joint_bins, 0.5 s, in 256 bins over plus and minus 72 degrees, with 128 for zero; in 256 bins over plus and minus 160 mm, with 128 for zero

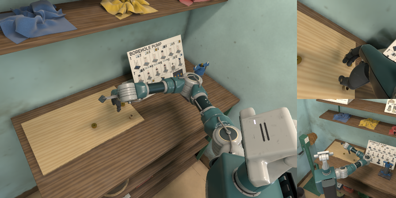R joints 73 69 -68 108 -132 99 -92, 531 -383 114, -1 -1 -100, 55 -83 0, 34, tips 14 22 124, 24 72 125, 7 71 125, -10 40 66, -21 39 60. Torso joints 703. Base. Camera 340 260 886, 4 -69 -72, -98 -18 12

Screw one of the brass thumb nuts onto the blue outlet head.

128 100 123 104 118 122 126 91 128 128 128 128 128 128 128 128 128 128 128 128 128 128 128 128 128 128 128
